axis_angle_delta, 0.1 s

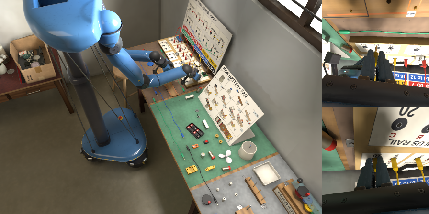R 674 -130 46, 61 24 -76, -37 93 -1, 10. L 514 -68 91, 62 -17 -77, 26 97 0, 10. Base. Camera -54 -1194 1339, 23 56 -80, 93 -37 0

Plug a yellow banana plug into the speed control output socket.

right position: -0.1 0.0 -0.1; rotation: -0.34 0.94 0.10 0.6; gripper: 2.1
left position: 0.0 0.0 0.1; gripper: 0.0
base: 0.0 0.0 0.0
